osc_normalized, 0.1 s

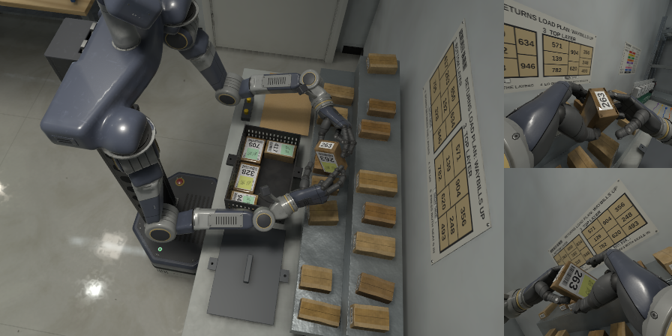R 569 -66 287, 32 95 -1, 85 -28 45, 88, tips 15 -5 125, 23 97 127, 6 99 125, -10 40 66, -21 39 59. L 584 -9 294, 1 -84 -55, -86 27 -44, 61, tips 14 -8 124, 23 -85 126, 7 -85 125, -10 -43 56, -22 -42 51. Base. Camera 448 -649 1312, -8 47 -88, 98 18 0

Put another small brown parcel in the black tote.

[0.014, 0.038, -0.002, 0.007, -0.004, 0.000, -0.46, 0.000, 0.010, -0.002, 0.000, 0.000, 0.000, 0.000, -0.017, 0.000, 0.000, 0.000, 0.000, 0.000, 0.000, 0.000, 0.004, 0.004, 0.000, 0.000, 0.000, 0.000, 0.03, 0.000, 0.000, 0.000, 0.000, 0.000, 0.000, 0.000, 0.000, 0.000, 0.000, 0.000, 0.000, 0.000, 0.000, 0.000, 0.000, 0.000, 0.000]
